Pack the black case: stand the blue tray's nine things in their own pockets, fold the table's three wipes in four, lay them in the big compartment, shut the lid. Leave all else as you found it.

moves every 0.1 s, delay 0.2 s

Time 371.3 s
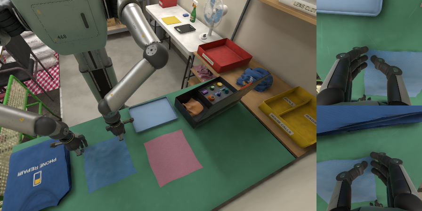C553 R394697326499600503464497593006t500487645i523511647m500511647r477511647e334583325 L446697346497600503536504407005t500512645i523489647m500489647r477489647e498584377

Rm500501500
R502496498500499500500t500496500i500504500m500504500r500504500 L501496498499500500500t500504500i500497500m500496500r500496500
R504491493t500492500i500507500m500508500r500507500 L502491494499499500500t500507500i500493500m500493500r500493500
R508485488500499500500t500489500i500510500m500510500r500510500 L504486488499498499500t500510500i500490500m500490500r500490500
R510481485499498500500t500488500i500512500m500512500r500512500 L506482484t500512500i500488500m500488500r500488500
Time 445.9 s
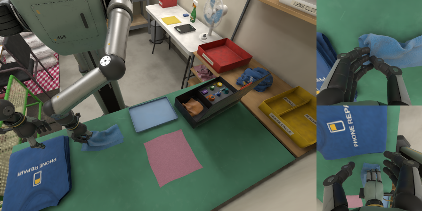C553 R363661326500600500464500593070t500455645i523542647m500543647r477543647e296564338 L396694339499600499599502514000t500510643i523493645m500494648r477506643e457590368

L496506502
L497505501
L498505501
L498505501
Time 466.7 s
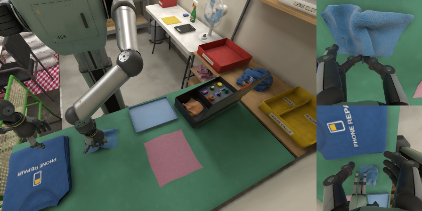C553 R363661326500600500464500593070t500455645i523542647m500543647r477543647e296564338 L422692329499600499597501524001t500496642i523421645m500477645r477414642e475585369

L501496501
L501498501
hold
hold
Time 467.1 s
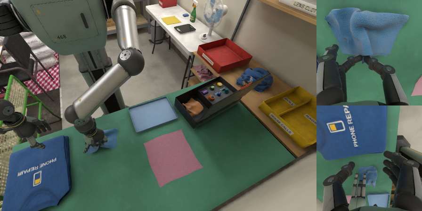C553 R363661326500600500464500593070t500455645i523542647m500543647r477543647e296564338 L423690329499600499597501524001t500496642i523421645m500477645r477414642e476584369

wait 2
L501502501
L502505501500499500500
L502506501
L502506501
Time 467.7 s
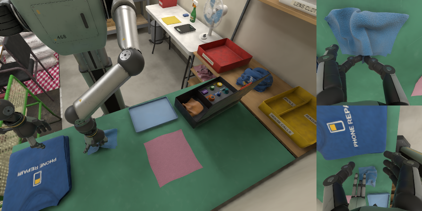C553 R363661326500600500464500593070t500455645i523542647m500543647r477543647e296564338 L423691329499600500597501524001t500496642i523421645m500477645r477414642e476585369

hold
hold
hold
Lt500498499m500507499r500498499
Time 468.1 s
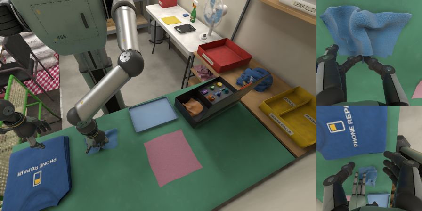C553 R363661326500600500464500593070t500455645i523542647m500543647r477543647e296564338 L424693329499600500597501525001t500496642i523421645m500477645r477414642e475586369

Lt500513506i500502500m500496503r500499499
Lt500545512i500503501m500475506r500505503
Lt500569506i500504501m500463504r500511505
Lt500563501i500503501m500463501r500509504
Lt500548493m500473497
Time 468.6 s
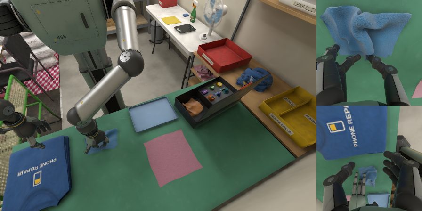C553 R363661326500600500464500593070t500455645i523542647m500543647r477543647e296564338 L424693329499600500597501525033t500515650i523423646m500465650r477415642e475586369

Lt500526493m500484497r500504501
Lt500515495m500488497
Lt500508497m500493498
Lt500501498i500503500m500500499r500504500
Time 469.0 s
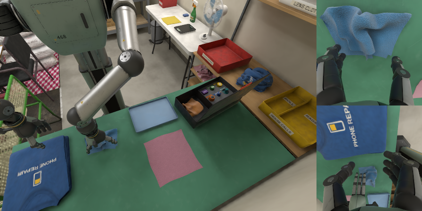C553 R363661326500600500464500593070t500455645i523542647m500543647r477543647e296564338 L424693329499600500597501525124t500572647i523426646m500430648r477425647e475586369

L500499502t500495499i500507500m500506499r500507500
L499499502500499500500t500491499i500510500m500510500r500509500
L499498503500498500500t500491499i500511500m500510500r500510500
L499498503500498500500t500491499i500511500m500510500r500510500
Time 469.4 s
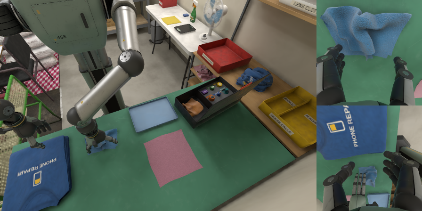C553 R363661326500600500464500593070t500455645i523542647m500543647r477543647e296564338 L424693329499600500597501525121t500571646i523431647m500432647r477431647e475586369

L499498503500498500500t500492500i500511500m500510500r500511500
L499498503t500493500i500511500m500510500r500511500
L499498503500498501500t500494500i500511500m500510500r500511500
L499498503t500493500i500511500m500510500r500511500
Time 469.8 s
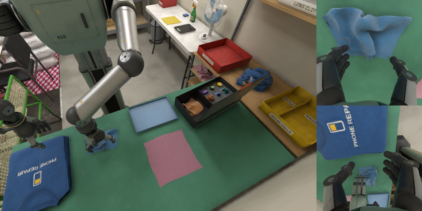C553 R363661326500600500464500593070t500455645i523542647m500543647r477543647e296564338 L423693330499600500596501528097t500560646i523446647m500446647r477445647e475586369

L498499504500498500500t500493499i500510500m500511499r500511499
L499498503500498500500t500492499i500505500m500504499r500504499
L499498503500498500500t500491500i500504500m500504500r500504500
L499498503500498500500t500490500m500502500
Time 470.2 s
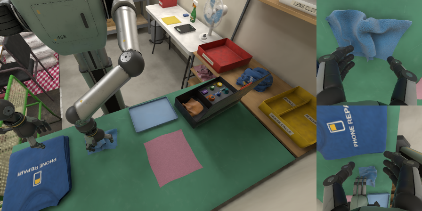C553 R363661326500600500464500593070t500455645i523542647m500543647r477543647e296564338 L422692331499600500595501531078t500553645i523457647m500457646r477457646e476587369

L499498504500498500500t500499500m500503500r500503500
L499498503500498500500m500501500r500501500
L499499503500498500500t500500499m500501500
L499499503500498500500t500495500
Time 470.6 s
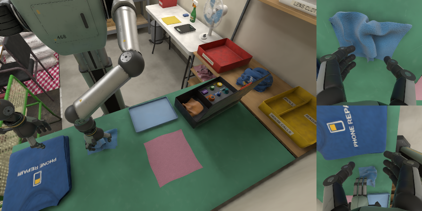C553 R363661326500600500464500593070t500455645i523542647m500543647r477543647e296564338 L421692331499600500594501534071t500547645i523459647m500459646r477459646e476587369

L499498503500498500500t500495500
L499498503500498500500i500502500m500502500r500502500
L499498504499498500500t500499500i500501500m500500501r500501500
L499498504499498500500t500499500i500499500m500499500r500500501
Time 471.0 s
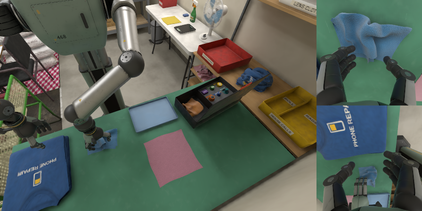C553 R363661326500600500464500593070t500455645i523542647m500543647r477543647e296564338 L421691332499600500593501537068t500544645i523459647m500459646r477459646e475587369

L499498503500498500500t500499500i500499500m500499500r500499500
L499498503
L498499504500499501500
L498499505500499501500
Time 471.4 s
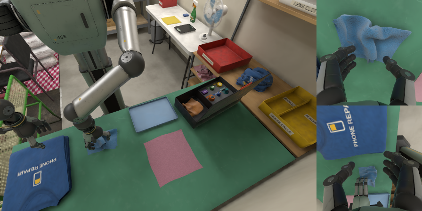C553 R363661326500600500464500593070t500455645i523542647m500543647r477543647e296564338 L420691333499600500592501540067t500543645i523459647m500459647r477459647e476587369

L498499505500499500500
L498500505
L498500505
L499500505
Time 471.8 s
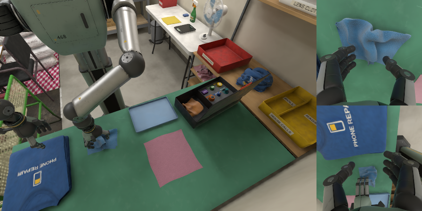C553 R363661326500600500464500593070t500455645i523542647m500543647r477543647e296564338 L419691335498600500591502541067t500543645i523459647m500459647r477459647e476588370

L498500505
L499500505
L499499504
L500499503
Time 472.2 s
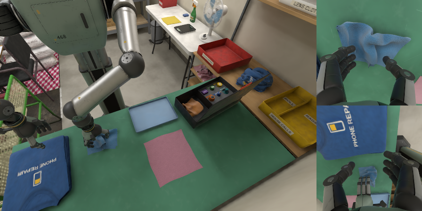C553 R363661326500600500464500593070t500455645i523542647m500543647r477543647e296564338 L418691336499600500591501541067t500543645i523459647m500459647r477459647e476588370

hold
hold
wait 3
L500502501
L500504501e496500499
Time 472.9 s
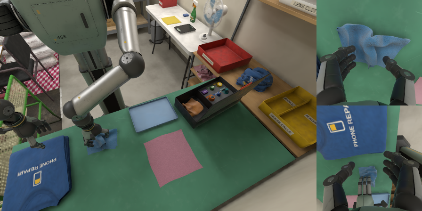C553 R363661326500600500464500593070t500455645i523542647m500543647r477543647e296564338 L417691337499600500591501541067t500543645i523459647m500459647r477459647e476589370

L500506502
L500507501
L501509502
L501509502499500500500
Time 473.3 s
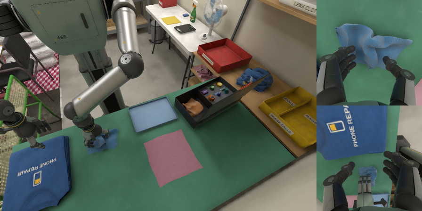C553 R363662326500600500464500593070t500455645i523542647m500543647r477543647e296564338 L417694337499600500591501541067t500543645i523459647m500459647r477459647e475589370

L500508501
L500508501
L501506501
L501504501
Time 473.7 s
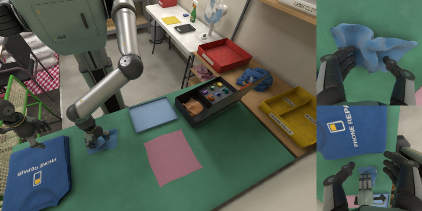C553 R363661326500600500464500593070t500455645i523542647m500543647r477543647e296564338 L417698337499600499591502541067t500543645i523459647m500459647r477459647e474591370

hold
hold
hold
hold
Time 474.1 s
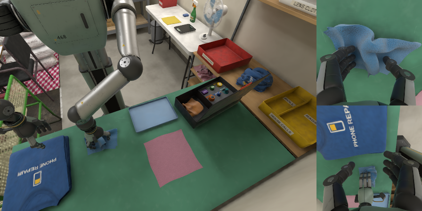C553 R363661326500600500464500593070t500455645i523542647m500543647r477543647e296564338 L417700337499600499591502541067t500543645i523459647m500459647r477459647e473593371

hold
L500499502t500499500i500501500m500501500r500501500
L500499503t500495500i500505500m500505500r500505500
L500500503
L500500503t500495500i500505500m500505500r500505500
L500499503t500495500i500505500m500505500r500505500
L500499503t500495500i500505500m500505500r500505500
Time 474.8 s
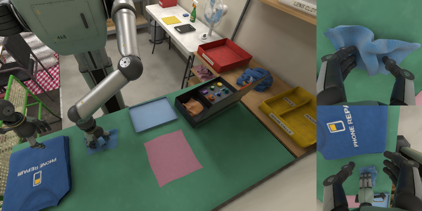C553 R363661326500600500464500593070t500455645i523542647m500543647r477543647e296564338 L417700337499600499591502541060t500540645i523463647m500463647r477462647e474593371

L500499503t500495500i500505500m500505500r500505500
Lt500495500i500505500m500505500r500505500
Lt500495500i500505500m500505500r500505500
Lt500495500i500505500m500505500r500505500
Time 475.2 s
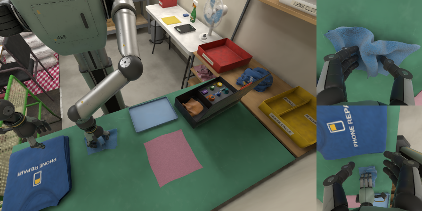C553 R363661326500600500464500593070t500455645i523542647m500543647r477543647e296564338 L417700338499600499591502541051t500536645i523467647m500467647r477467647e474593371

Lt500495500i500505500m500505500r500505500
Lt500494500i500505500m500505500r500505500
Lt500494500i500505500m500505500r500505500
Lt500494500i500505500m500505500r500505500
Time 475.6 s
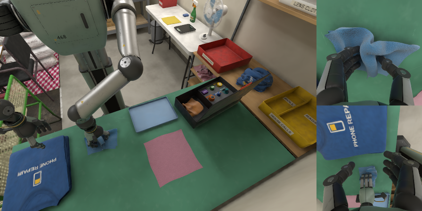C553 R363661326500600500464500593070t500455645i523542647m500543647r477543647e296564338 L417700338499600499591502541039t500530645i523473647m500473647r477473647e474593371

Lt500494500i500505500m500505500r500505500
Lt500494500i500505500m500505500r500505500
Lt500494500i500505500m500505500r500505500
Lt500494500i500505500m500505500r500505500
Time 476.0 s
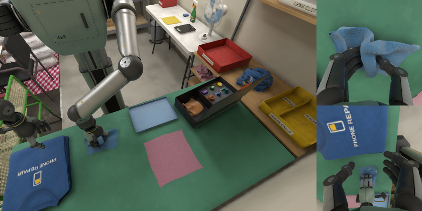C553 R363661326500600500464500593070t500455645i523542647m500543647r477543647e296564338 L417700338499600499591502541029t500524645i523478647m500478647r477477647e474593371

Lt500494500i500505500m500505500r500505500
Lt500494500i500506500m500505500r500505500
Lt500494500i500506500m500505500r500506500
Lt500494500i500506500m500506500r500506500
